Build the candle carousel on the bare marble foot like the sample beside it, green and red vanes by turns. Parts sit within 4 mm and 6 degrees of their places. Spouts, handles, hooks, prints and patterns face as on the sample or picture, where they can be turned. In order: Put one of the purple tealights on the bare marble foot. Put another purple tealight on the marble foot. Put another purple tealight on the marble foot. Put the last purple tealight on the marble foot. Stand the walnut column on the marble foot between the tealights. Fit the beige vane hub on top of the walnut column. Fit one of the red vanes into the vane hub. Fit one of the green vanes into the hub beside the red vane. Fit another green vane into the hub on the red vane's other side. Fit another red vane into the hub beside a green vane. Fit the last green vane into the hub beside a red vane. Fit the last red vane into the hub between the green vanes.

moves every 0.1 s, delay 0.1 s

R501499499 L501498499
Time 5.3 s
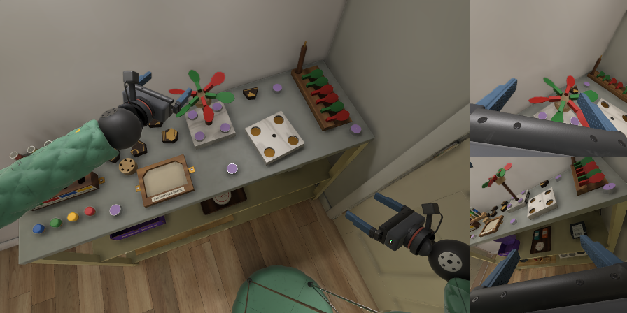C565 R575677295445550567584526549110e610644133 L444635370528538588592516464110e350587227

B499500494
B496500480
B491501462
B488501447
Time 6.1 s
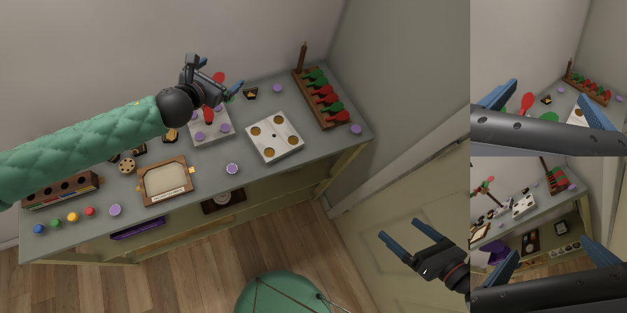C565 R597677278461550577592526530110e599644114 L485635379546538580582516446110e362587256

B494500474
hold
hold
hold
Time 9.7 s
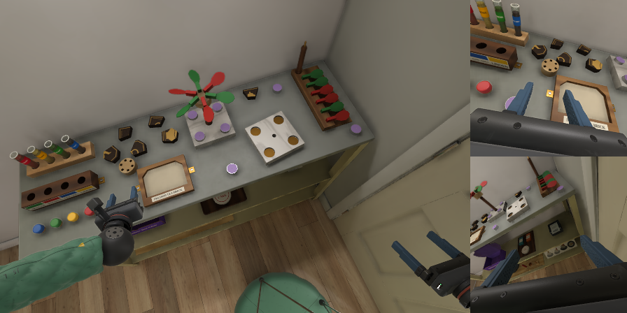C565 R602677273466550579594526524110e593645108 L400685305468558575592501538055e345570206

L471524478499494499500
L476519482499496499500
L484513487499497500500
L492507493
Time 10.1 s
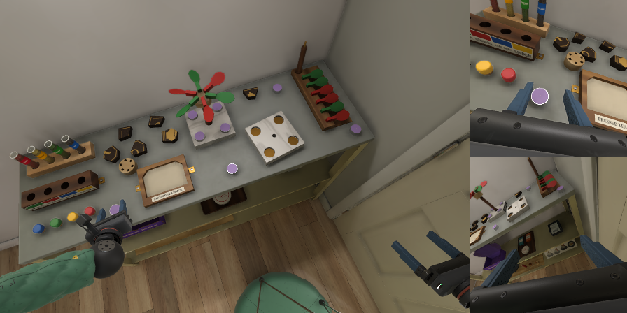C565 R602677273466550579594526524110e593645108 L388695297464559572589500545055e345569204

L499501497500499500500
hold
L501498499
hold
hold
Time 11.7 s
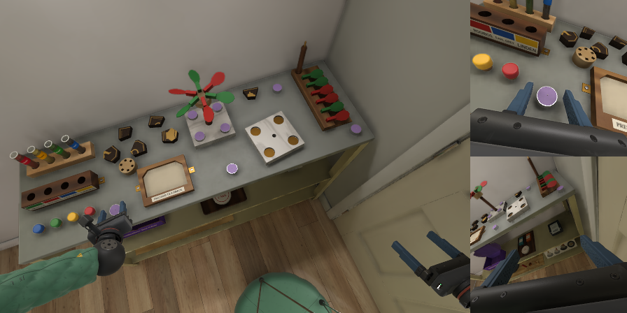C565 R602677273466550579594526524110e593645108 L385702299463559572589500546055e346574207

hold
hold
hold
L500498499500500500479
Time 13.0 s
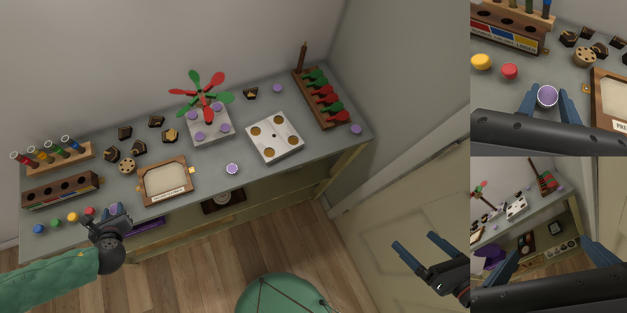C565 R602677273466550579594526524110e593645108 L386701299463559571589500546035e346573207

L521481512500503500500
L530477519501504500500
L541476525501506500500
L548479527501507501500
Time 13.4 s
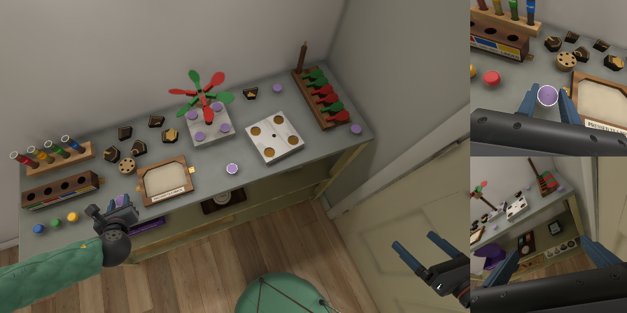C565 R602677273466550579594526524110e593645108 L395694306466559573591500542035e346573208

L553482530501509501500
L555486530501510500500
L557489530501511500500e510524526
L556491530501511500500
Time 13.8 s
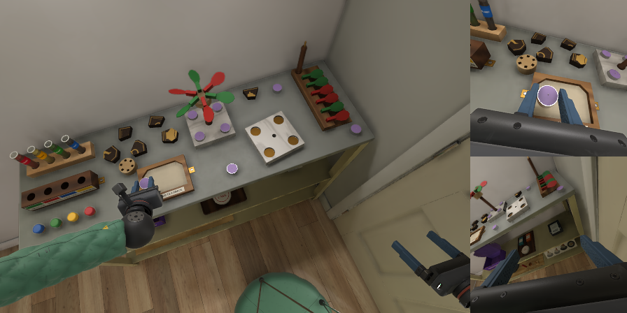C565 R602677273466550579594526524110e593645108 L417688319476558578595500530035e348581214

L557492530501511500500
L557495529501511500500
L558496530502511500500
L557497529502511500500
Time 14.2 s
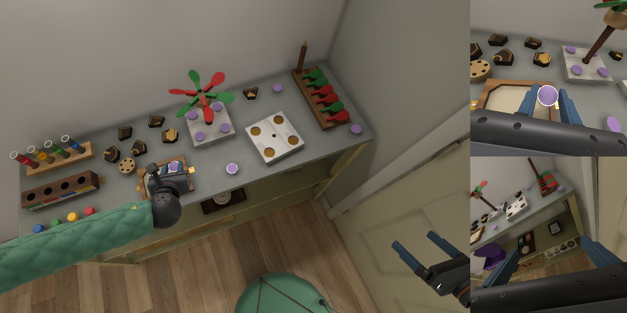C565 R602677273466550579594526524110e593645107 L440686332488557581599500514035e353593226

L556498528501511500500
L556498528501512500500
L556500528501512500500e523520535
L554501527501512500500
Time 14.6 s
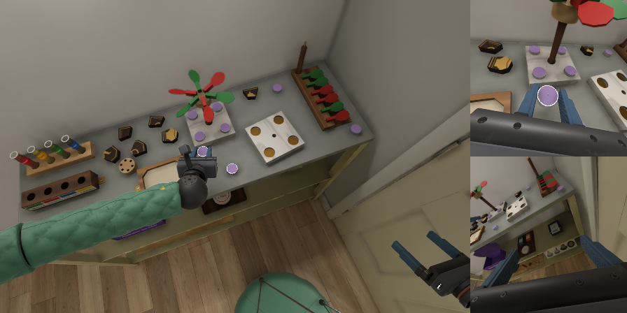C565 R602677273466550579594526524110e593645107 L463686345502556583600500498035e362605239

L552502526500512500500
L552503526500512500500
L549504526500512500500
L549507525499512500500
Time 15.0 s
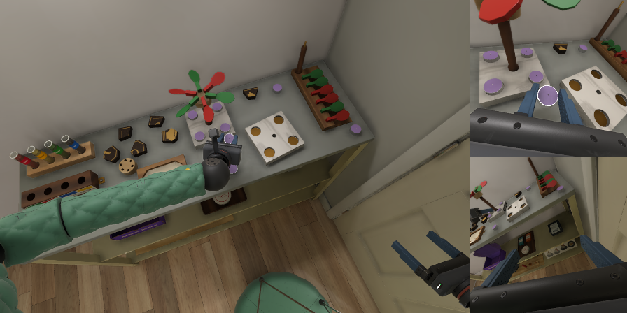C565 R602677273466550579594526524110e593645107 L484687357515555582598500481035e372612254

L545509524498512501500
L540511522498512501500
L531511518498511501500
L520509512498508501500
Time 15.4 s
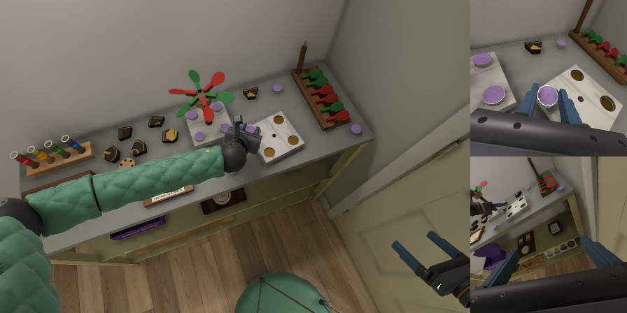C565 R603677273466550579594526524110e592644107 L502692368529558577594501465035e382616268

L510505505
hold
hold
hold
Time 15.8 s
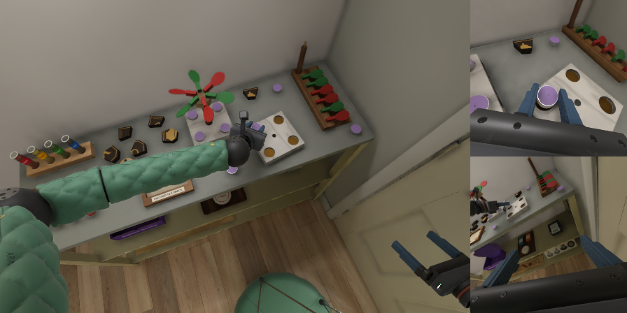C565 R602677273466550579594526524110e592644107 L505694370532559574592501460035e386616273

L500501499499501500500
L500504499
L500506499
L500506499
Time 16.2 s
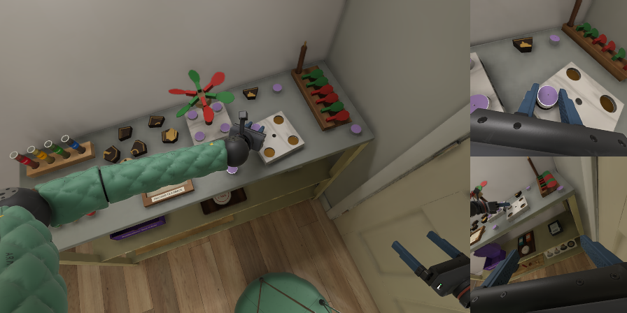C565 R602677273466550579594526524110e592644107 L505696370533560573591500459035e386615273

L500505499
L501504498
L501502498
hold
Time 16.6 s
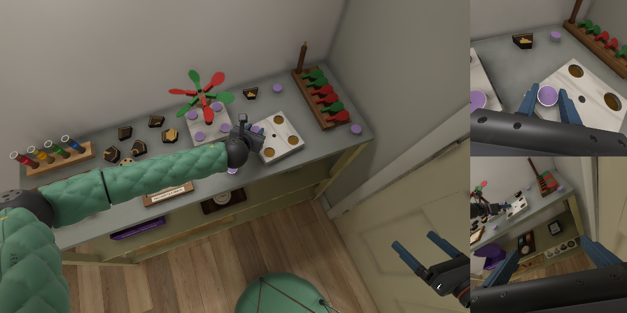C565 R602677273466550579594526524110e592644107 L505699370533560573591500459035e386617272

hold
L501499499500500500520
hold
hold
hold
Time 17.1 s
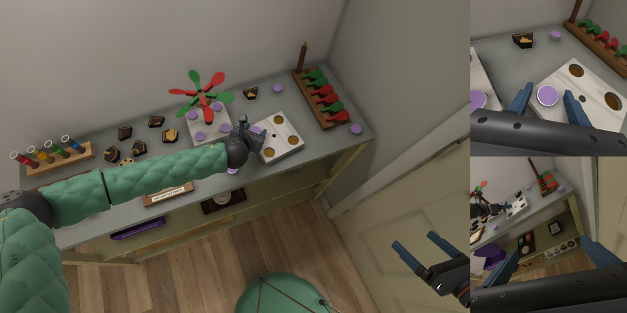C565 R602677273466550579594526524110e592644107 L505699370533560573591500459055e386617272

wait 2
L501493499
L501488499
L500486496
L498488491500499500500
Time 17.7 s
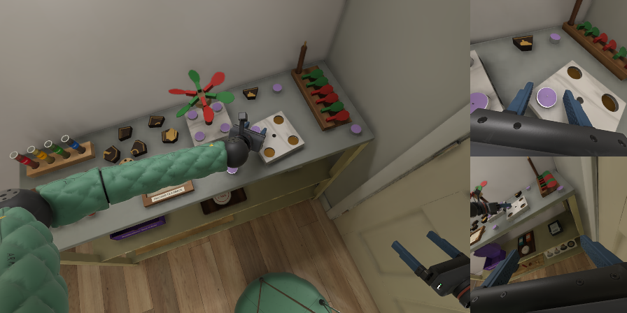C565 R602677273466550579594526524110e592644107 L505696370533559573591500459055e386616272

L494487483
L489485475500498500500
L481489465500497500500
L475496457500496500500
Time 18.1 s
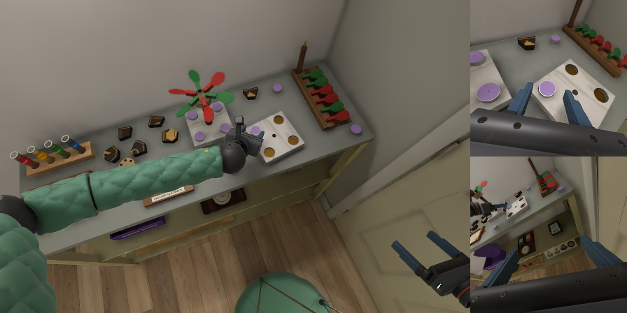C565 R602677273466550579594526524110e592644107 L501691362531560574592500461055e381613268

L472503455500496500500e476496466
L471507455501496500500e477496465
L474509459501496500500
L477510461500496500500
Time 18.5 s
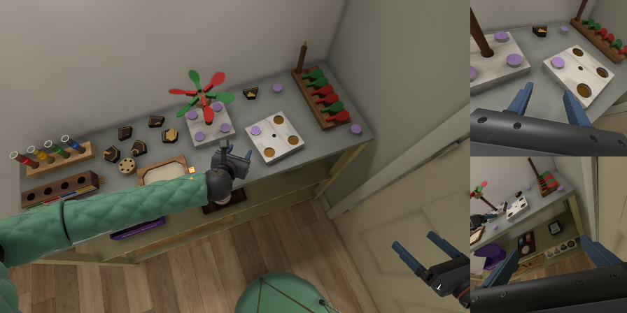C565 R602677273466550579594526524110e593644107 L489693343527559576594500467055e372612254

L484507472
L488505479500499500500
L495502490
hold
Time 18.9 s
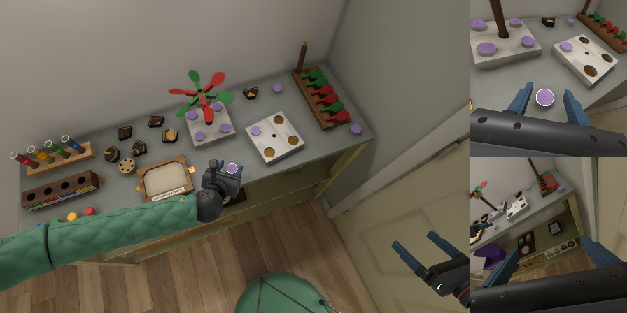C565 R602677273466550579594526524110e593645107 L483696332525559577595500469055e366611244

L501499499
hold
L501499500
L503505503
L504511507
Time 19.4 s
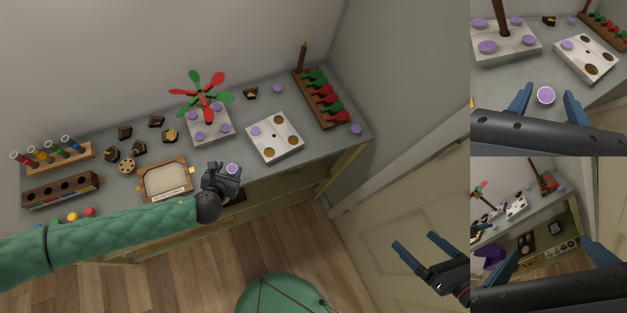C565 R602677273466550579594526524110e593645107 L483697332525559577595500470055e366611243

L503516506
L502515504
L501510501
hold
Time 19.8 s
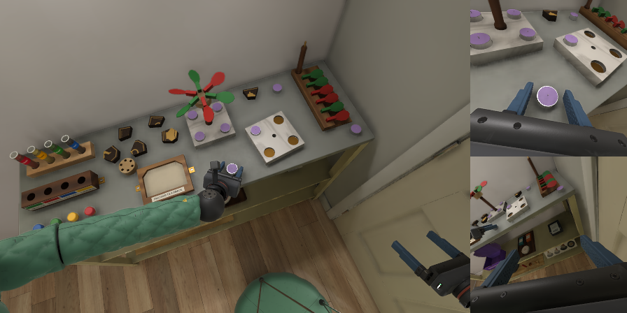C565 R602677273466550579594526524110e593645107 L484703335525559577595500469055e369614245

hold
hold
L501499498500500500479
hold
L501498499
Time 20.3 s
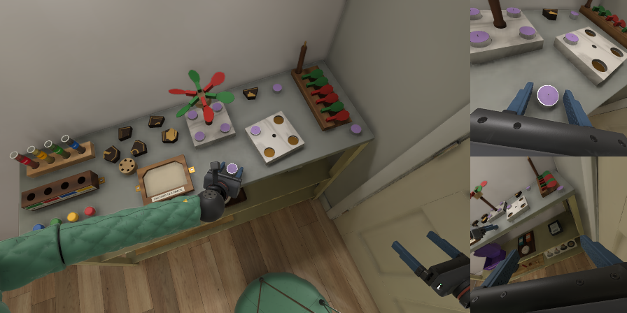C565 R602677273466550579594526524110e593645107 L484704335525559577595500469049e369615245

hold
hold
hold
L501495499
L503490500
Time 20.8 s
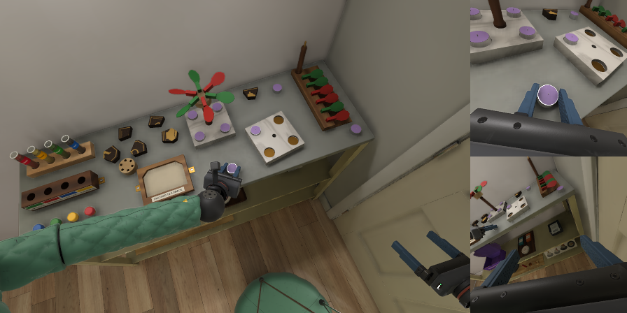C565 R602677273466550579594526524110e593645107 L484704335525559577595500469035e369615245

L507486502
L512484504500502501500
L522480507500504501500
L532476511500505500500
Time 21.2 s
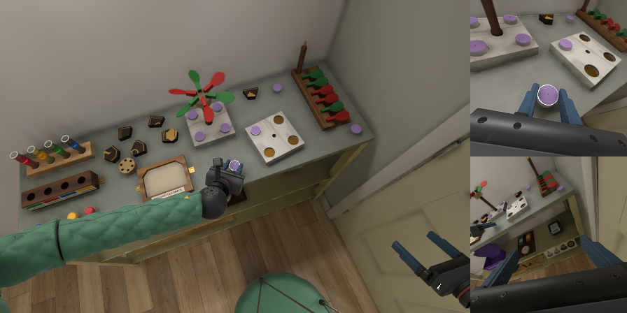C565 R602677273466550579594526524110e593645107 L487698336526560576595500468035e369614246

L542480515500506500500
L549486517500508500500
L549495517500508500500e527509535
L545501516501508500500e527508533
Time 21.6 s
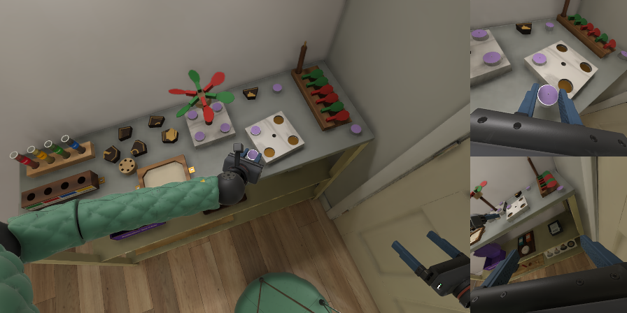C565 R603677273466550579594526524110e593645107 L504692343533560573591500459035e376615258

L533506512501506500500e522508524
L522506508500504500500e515506515
L510504502
L504500500
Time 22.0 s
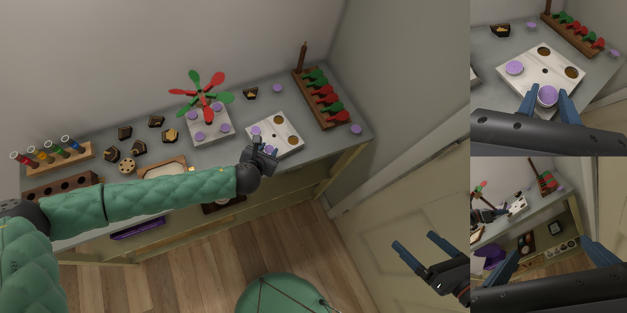C565 R602677273466550579594526524110e592645107 L516694349539559571588500452035e384619268

hold
hold
L501501500500501500500
L501503500
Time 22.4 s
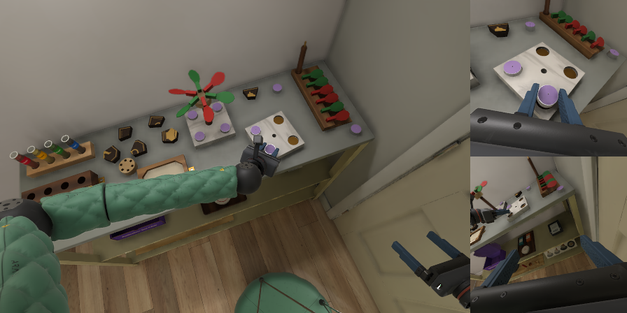C565 R602677273466550579594526524110e592645107 L517695348539559571588500452035e385619269

L501505499
L501506499
L501506499
L500505499
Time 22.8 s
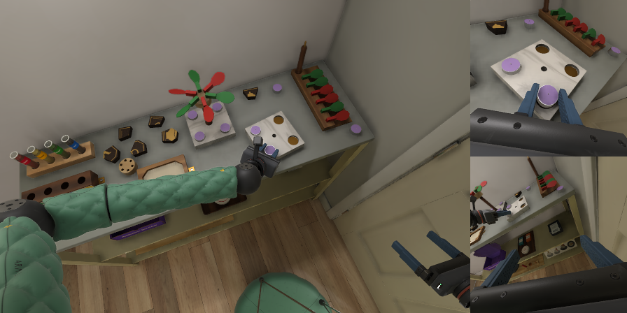C565 R602677273466550579594526524110e592645107 L517697349539559570587500451035e386620268

hold
hold
hold
hold
L501495499
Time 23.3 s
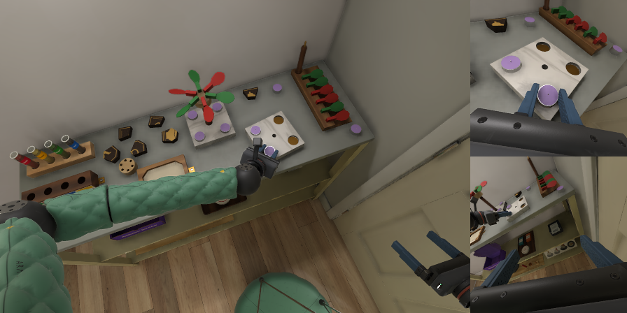C565 R602677273466550579594526524110e592645107 L516699349539559570587500451035e386621268

L501490499
L501488499
L501489499
L501492499
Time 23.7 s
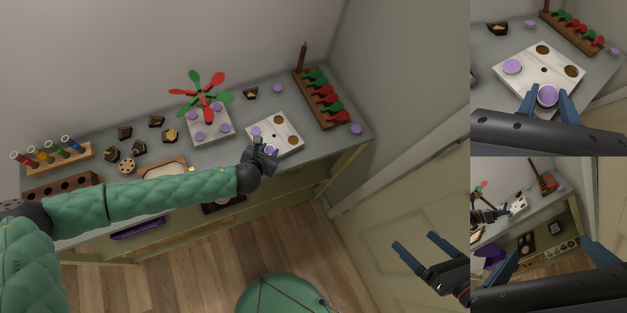C565 R602677273466550579594526524110e592645107 L516696349539559570587500451035e385619268

hold
hold
hold
L502502499499500501500
L502505499
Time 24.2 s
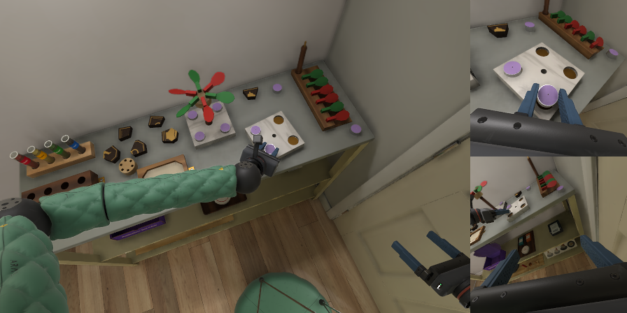C565 R602677273466550579594526524110e592645107 L516694349539559570587500451035e385619269

L501506499499500501500
L500506499
L501506499
L501506499
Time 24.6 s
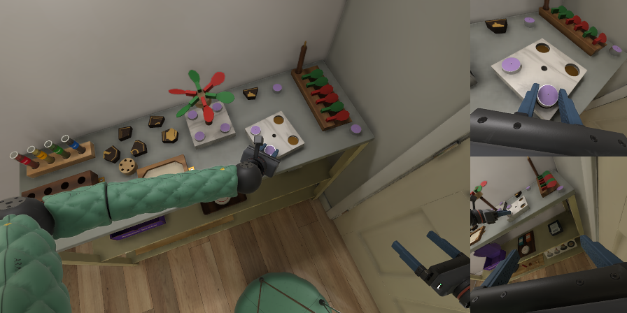C565 R602677273466550579594526524110e592645107 L517697349539561569587500451035e386619269

hold
hold
hold
L501499499500500500540
L501499499500500500540
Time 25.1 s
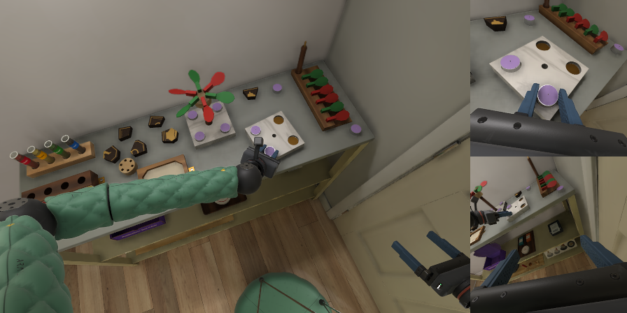C565 R602677273466550579594526524110e592645107 L517699349539561569587500451035e386620269

L501499499500500500540
L501499499500500500531
hold
L501498499
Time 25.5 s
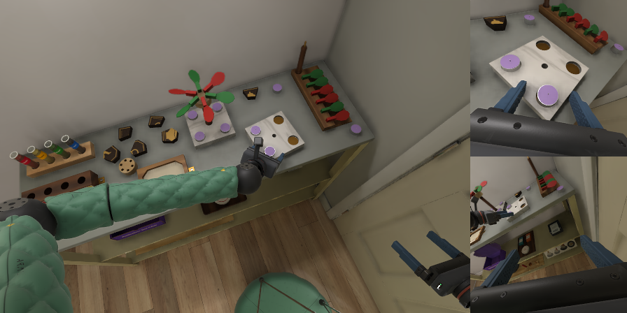C565 R602677273466550579594526524110e592645107 L517699349539561569587500451079e386620269

hold
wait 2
Re505501501
Re516499498
Re523498497
